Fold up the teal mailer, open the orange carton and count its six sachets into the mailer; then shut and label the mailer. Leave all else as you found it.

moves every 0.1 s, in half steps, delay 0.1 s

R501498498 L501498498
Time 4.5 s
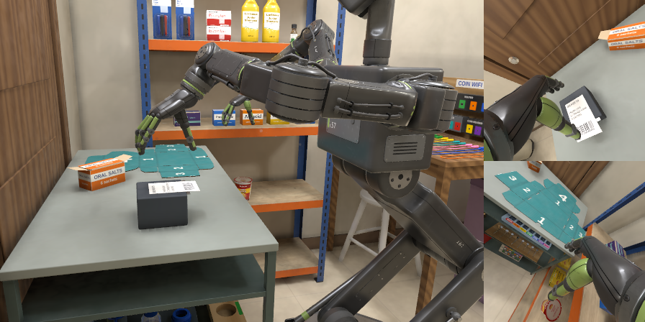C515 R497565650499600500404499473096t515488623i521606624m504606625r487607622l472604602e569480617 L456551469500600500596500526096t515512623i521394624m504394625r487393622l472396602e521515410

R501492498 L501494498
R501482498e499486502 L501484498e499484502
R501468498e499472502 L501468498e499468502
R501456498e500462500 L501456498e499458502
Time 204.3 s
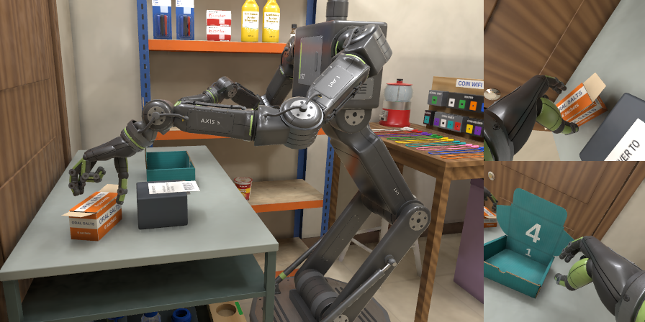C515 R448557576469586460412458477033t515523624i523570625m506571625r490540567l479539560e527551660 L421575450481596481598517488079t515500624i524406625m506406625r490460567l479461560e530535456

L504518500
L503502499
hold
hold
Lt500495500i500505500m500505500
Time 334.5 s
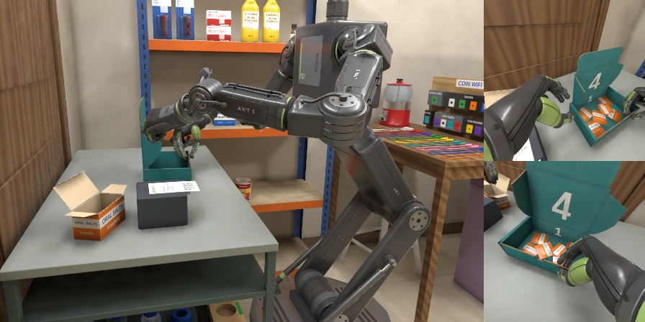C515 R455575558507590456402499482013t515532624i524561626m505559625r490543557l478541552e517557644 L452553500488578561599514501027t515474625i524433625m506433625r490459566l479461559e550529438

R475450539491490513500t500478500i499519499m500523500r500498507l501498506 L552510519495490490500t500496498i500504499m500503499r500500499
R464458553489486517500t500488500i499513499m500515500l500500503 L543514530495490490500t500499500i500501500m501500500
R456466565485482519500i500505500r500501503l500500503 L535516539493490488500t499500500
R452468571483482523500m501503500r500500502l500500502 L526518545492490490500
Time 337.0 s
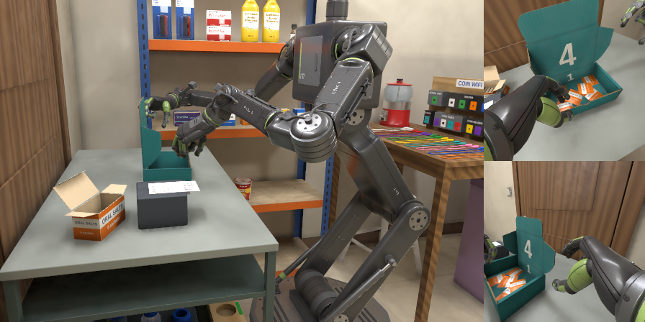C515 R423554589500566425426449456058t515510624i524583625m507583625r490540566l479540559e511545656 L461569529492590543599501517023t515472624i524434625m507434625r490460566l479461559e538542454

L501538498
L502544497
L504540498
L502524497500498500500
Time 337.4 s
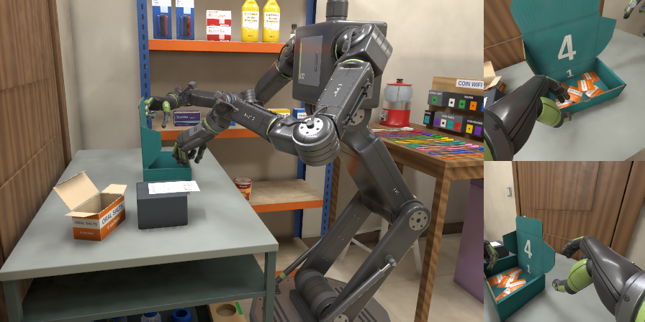C515 R423555589500566425426449456058t515510624i524583625m507583625r490540566l479540559e511545656 L461577529492590543599500517023t515472624i524434625m507434625r490460566l479461559e541545455

L503508499
hold
hold
Lt500495500i500505500m500505500
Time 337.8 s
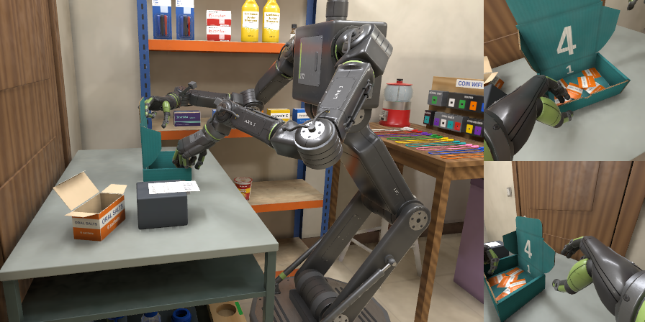C515 R423554589500566425426449456058t515510624i524583625m507583625r490540566l479540559e511545656 L461579529492590543598500518023t515472624i524434625m507434625r490460566l479461559e541546456

hold
Lt500495500i500505500m500505500
Lt500496500i500505500m500505500
Lt500496500i500505500m500505500
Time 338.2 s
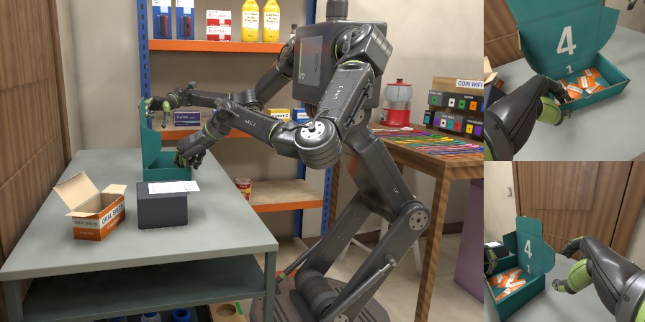C515 R423554589500566425426449456058t515510624i524583625m507583625r490540566l479540559e511545656 L461579529492590543598500518012t515467624i524440626m507440625r490460566l479461559e541546456

Lt500496500i500506500m500505500
Lt500496500i500506500m500505500
Lt500495500i500506500m500505500
Lt500495500m500505500
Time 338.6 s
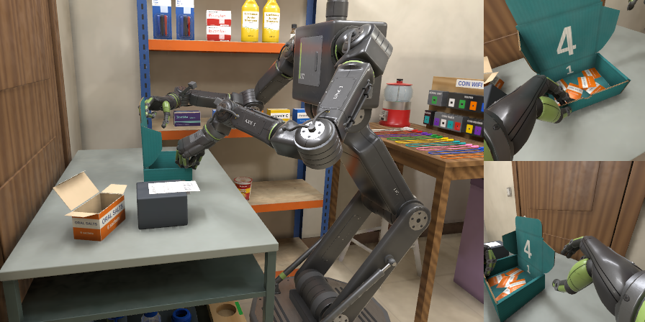C515 R423554589500566425426449456058t515510624i524583625m507583625r490540566l479540559e511545656 L461579529492590543598500518001t515463625i524447626m507446626r490460566l479461559e541545456

Lt501494498i499505498m499503498r500500499
Lt502479491i496511495m498509494r500500497l500500498
Lt505467482i495517491m498515490
Lt506463479i495519490m499517490r500500497l501500497
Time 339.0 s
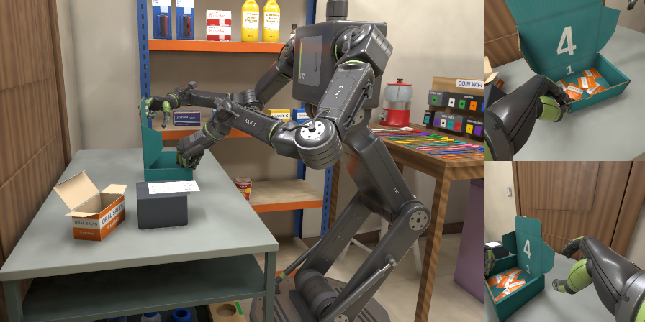C515 R423555589500566424426449456058t515510624i524583625m507583625r490540566l479540559e511545656 L461579529492590543598500518000t514460624i522448626m505448625r490460564l479461558e541545456

Li496520490r500500497
R496498495 L501498498t506465480m499517490l501499498
R468504480500500504500 L501504498r500500497l500500498
R442510461500500507500 L501510498l500500498
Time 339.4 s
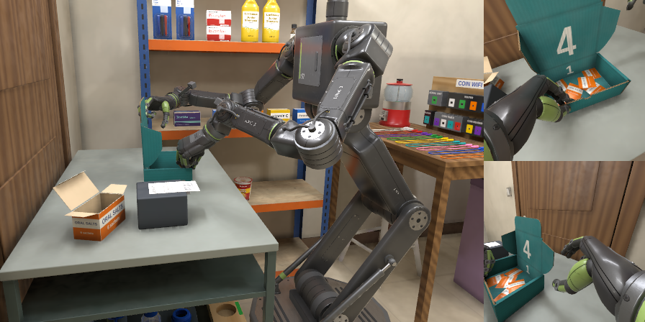C515 R419555587499565424427448456058t515510624i524583625m507583625r490540566l479540559e508545653 L461579529492590543598501518000t515460624i524448625m506448625r490460561l479460555e541546456

R440510445500500504500 L501514498t505465480r500500497l500500498
R454510438 L503518499
R477508440 Li495518491r499499497l500499498
R497506446501502503500 L506518499
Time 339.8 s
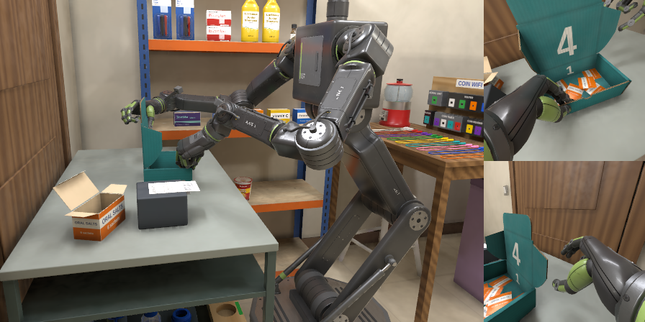C515 R410557576498565424428447456058t515510624i524583625m507583625r490540566l479540559e500545641 L461580529491590544598501518000t515460624i524449625m506449624r491460559l479460553e542546456

R518502464
R535500482 Li496519491m499516491r500499499l500499499
R543500492
R545500493
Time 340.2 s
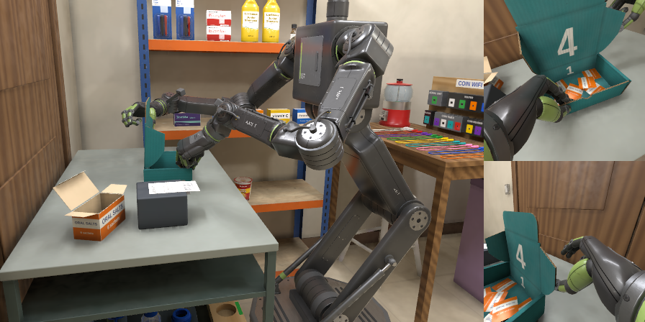C515 R415558569497565424428446457058t513511624i524583625m507583625r490540566l479540559e503549641 L461580529491590544598502517000t515460624i522448626m505448624r490458557l478459551e542546456

R543500485t502500501 Lt504465481i496520490r500498499
R541500474t504499501e520506520
R534498462
R524498458t506500500 Lt505465480m499516490
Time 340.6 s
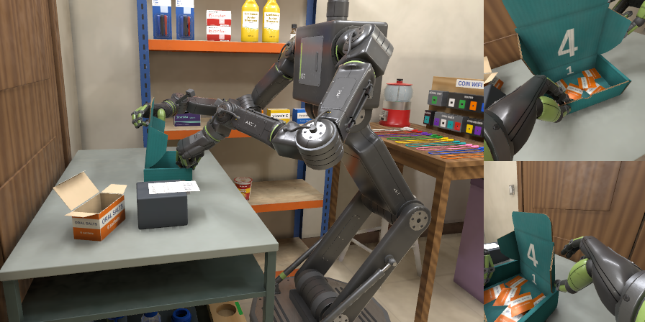C515 R423559565497565424428446456058t511510624i524583625m507583625r490540566l479540559e508550645 L461580529491590544598502517000t515460624i523449626m505448624r490457556l478458551e542546456

R513498473t507500500
hold
Rt506500500
hold
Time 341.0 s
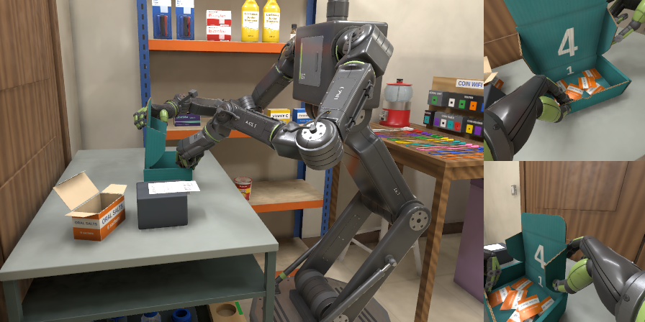C515 R425559562497565424428446456058t515510624i524583625m507583625r490540566l479540559e508551645 L461580529491590544598501517000t515460623i523449626m507449624r490457556l478458551e542546456

R500498496t502506500i500494500m500494500
R502496489t500513500i500488500m500488500
R504494483i500488500m500488500
R499494480t500511500i500488500m500488500
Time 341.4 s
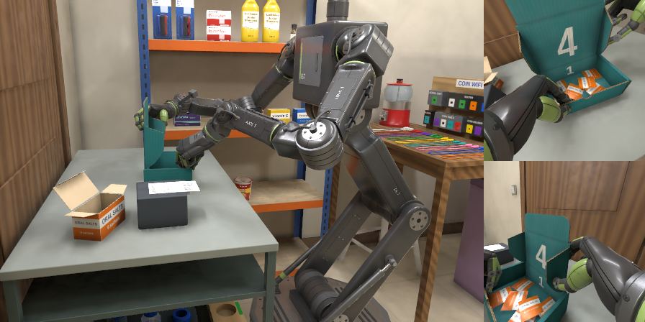C515 R425558560497565424428446457042t514517624i524574626m507573625r490540566l479540559e508551644 L461580529491590544598502517000t516460623i523448626m507449624r490457556l478458551e542546456

R494494480t501498500i500501500m500489500
R495494482m500488501
R495496485t501504499i500496499m500499500
R496494488t502511499i500492499m500502499r500501498l500500499
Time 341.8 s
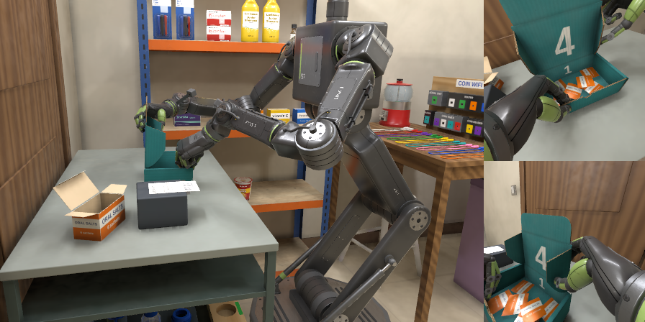C515 R424557557497565424428446457038t513515624i524574626m507561626r490540566l479540559e506551642 L461580529491590544598502518000t516460623i523448626m507449624r490457556l478458551e542546456

R496494491l500500498
R494494494t503510499i500495499m500500499r500500497
R495496497501500498500t502508499i500496500r500500498l500500498
R498496499t501508499i499496500m500498500r500500498
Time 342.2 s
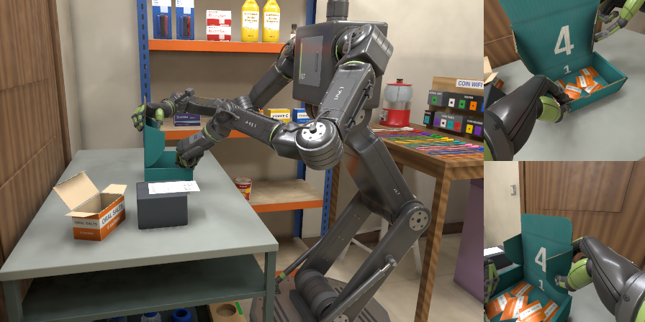C515 R423557556497565424428446457030t514520624i524567625m507564624r490540563l479540557e505550641 L461580529491590544598502518000t516460623i523448626m507449624r490457556l478458551e542546456

R497496501t500508499i499496500
R499498502t500510499i499495499m500497500r500501498l500500499
R500500500t500511498i500493498m500497499r500501498l500501498
R502502501t500509498r500500497
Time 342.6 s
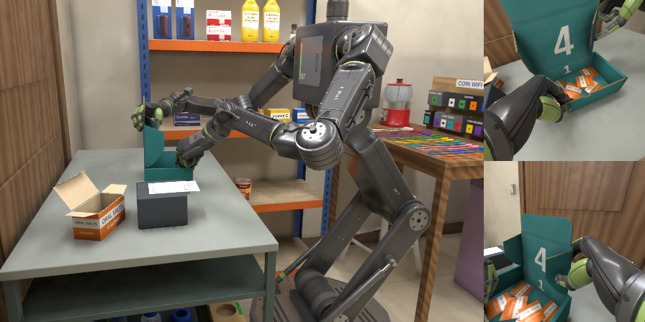C515 R422557556498565424427447456024t514524624i523566625m507561624r490541561l478540556e504550640 L461580529491590544598502518000t516460623i523448626m507449624r490457556l478458551e542546456

R502502504498500499500t500510498i500493498m499498499r499500497l501501498
R502502504t500510498i499492498m499497499l500501498
R503502502501500498500t500511498i499491498r500501498l500501498
Rt500512497i498489497m500496499r500501498l500501498
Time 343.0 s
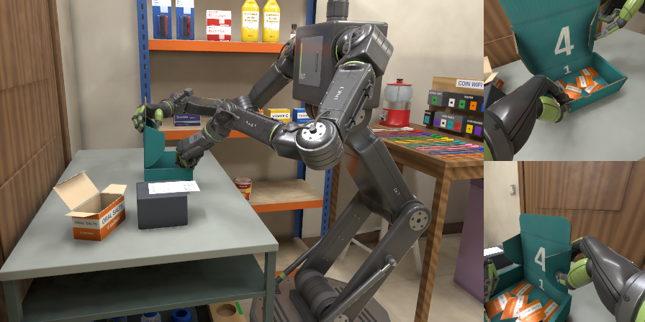C515 R423558556499565424427448456019t514528624i524565625m506558623r490541558l478541553e504550641 L461580529490589544598502518000t516460623i523448626m507449624r490457556l478458551e542546456

Rt500513497i498488497m500496499
Rt500513496i498487496m500496499r500501499
Rt500513496i498487496m500496499
Rt500513496i498487496
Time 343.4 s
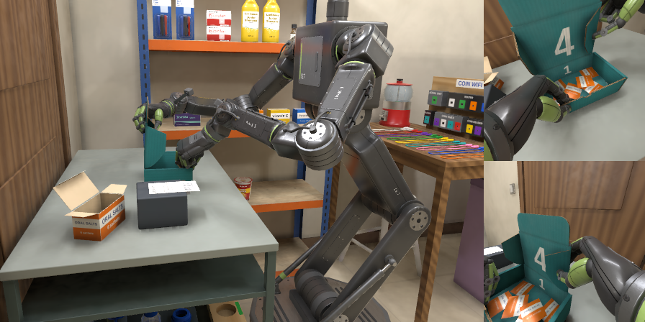C515 R423558556499565424427448456010t515532623i524562625m506554622r490542557l478542552e504550641 L461580529491589544598502518000t516460623i523448626m507449624r490457556l478458551e542546456

Rm500497499
Rt499509497i499491497
R503500502t500502499i500497499m500499500
R505498503t500497500i500502500m500502500
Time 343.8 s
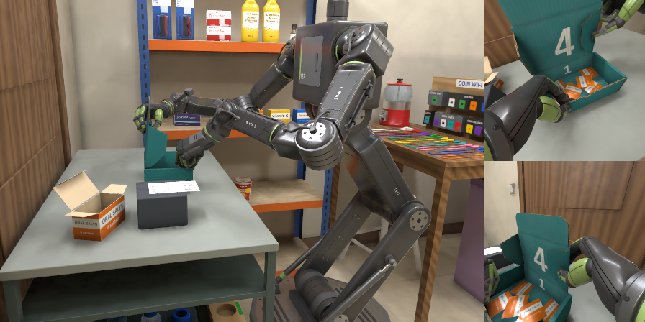C515 R423558556499565424427448456005t515535622i524559624m506551621r490543556l478542552e504550641 L461580529491589544598502518000t516460623i523448626m507449624r490457556l478458551e542546456

R505496503t500495500i500505500m500505500
R505496503t499495500i500506500m500506500
R505496503t499483501i500516500m500520502r500499504l500499501
R505494503t500474501i500523500m500526503l501497503
